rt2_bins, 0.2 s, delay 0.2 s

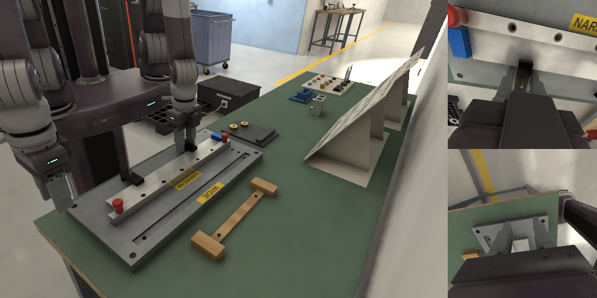R 332 -317 88, 0 0 -100, -100 -1 0, 42. L 307 58 23, -1 1 -100, 1 -100 -1, 36. Base. Camera 799 -440 453, -48 69 -54, 80 60 5

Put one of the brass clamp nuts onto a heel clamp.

0 128 128 128 128 128 128 141 128 128 139 128 128 128 159 128 128 128
